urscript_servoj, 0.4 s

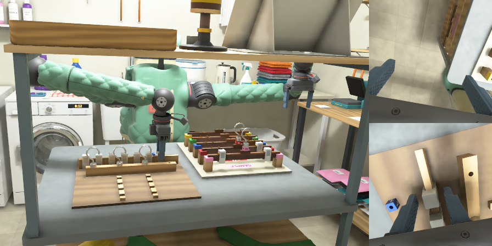R joints 114 41 -108 117 105 -81 -17, 663 -105 54, 0 0 -100, 100 0 0, 42. L joints 145 88 -116 119 106 -114 34, 516 565 207, 0 0 -100, 0 -100 0, 110. Torso joints 484. Base. Camera 1830 -344 500, -93 26 -26, 26 97 5
servoj([1.9871, 0.7089, -1.8771, 2.0422, 1.8335, -1.4077, -0.3027]) # right
rq_move(158) # right
servoj([2.5306, 1.5386, -2.0240, 2.0713, 1.8503, -1.9934, 0.5859]) # left
rq_move(0) # left
set_torso([0.484])
set_base([0.000, 0.000, 0.0000])

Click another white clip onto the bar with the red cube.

servoj([1.9872, 0.7093, -1.8771, 2.0418, 1.8338, -1.4093, -0.3033]) # right
rq_move(250) # right
